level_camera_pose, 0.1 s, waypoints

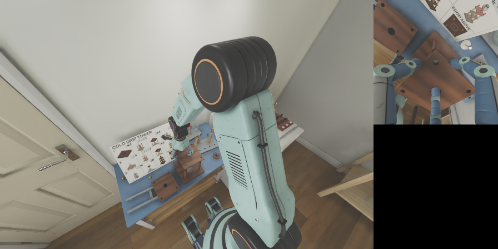R -33 632 372, 0 100 0, 70 0 71, 59, tips 0 -36 145, 31 19 146, -34 20 146. Base. Camera 811, 0 73 69, 100 0 0
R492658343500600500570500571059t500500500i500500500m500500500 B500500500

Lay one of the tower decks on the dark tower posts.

R492657343500600500570500571045t500529488i461482479m541477478 B501500500
